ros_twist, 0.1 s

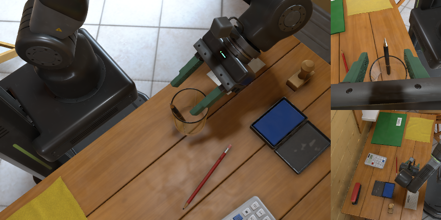R 187 -309 896, -79 13 -59, 16 99 0, 60. Camera 2 -521 1468, 21 35 -91, 77 -64 -6

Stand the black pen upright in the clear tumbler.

twist: {linear: {x: 0.063, y: -0.013, z: 0.191}, angular: {x: 0.00, y: 0.00, z: 0.00}}
gripper: {position: 0.060}
